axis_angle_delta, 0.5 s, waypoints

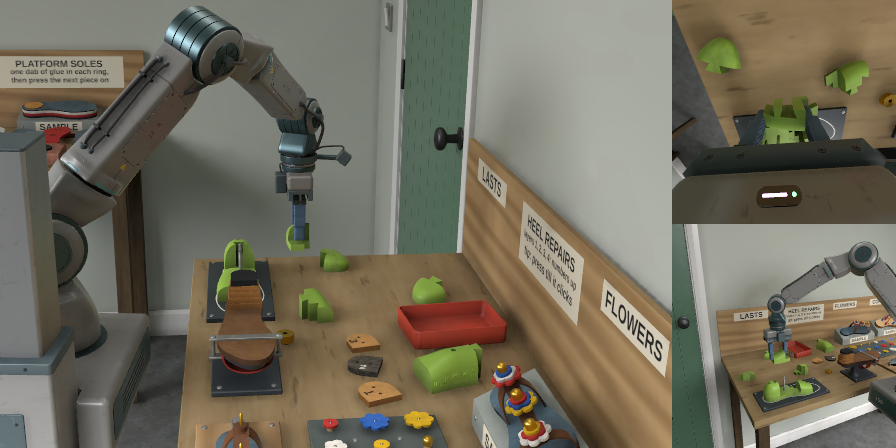R 461 -367 125, 0 0 -100, -99 -10 0, 51. Base. Camera -1253 -422 709, 95 -1 -32, 0 -100 2

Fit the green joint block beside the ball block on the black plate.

position: -1.6 2.3 0.7; rotation: 0.01 0.00 -1.00 47.8; gripper: 3.8
base: 0.0 0.0 0.0
